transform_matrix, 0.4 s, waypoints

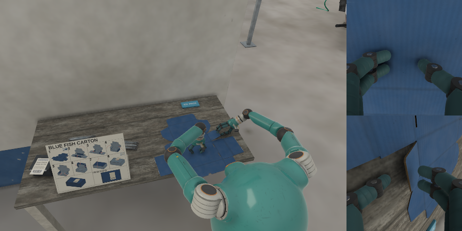R 599 -221 37, 16 70 -70, 16 68 72, 39, tips 0 -29 145, 12 27 147, -12 27 147. L 516 9 20, 1 0 -100, 6 100 0, 40, tips 0 29 146, 12 -27 146, -12 -29 147. Base. Camera -284 518 1236, 67 -28 -69, -37 -93 2
right matrix: -0.973 0.162 0.163 0.599 0.230 0.677 0.699 -0.221 0.003 0.718 -0.696 0.037; gripper: 0.039; thumb: 0.000 -0.029 0.145; index: 0.012 0.027 0.147; middle: -0.012 0.027 0.147
left matrix: -0.998 0.064 0.014 0.516 0.064 0.998 -0.004 0.009 -0.014 -0.003 -1.000 0.020; gripper: 0.040; thumb: 0.000 0.029 0.146; index: 0.012 -0.027 0.146; middle: -0.012 -0.029 0.147
base: 0.000 0.000 0.000

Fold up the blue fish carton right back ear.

right matrix: -0.973 0.163 0.161 0.602 0.229 0.676 0.700 -0.212 0.005 0.718 -0.696 0.034; thumb: 0.000 -0.029 0.146; index: 0.012 0.028 0.147; middle: -0.012 0.028 0.147
left matrix: -0.998 0.065 0.012 0.515 0.065 0.998 -0.005 0.008 -0.013 -0.005 -1.000 0.009; gripper: 0.042; thumb: 0.000 0.027 0.146; index: 0.012 -0.036 0.148; middle: -0.012 -0.028 0.147
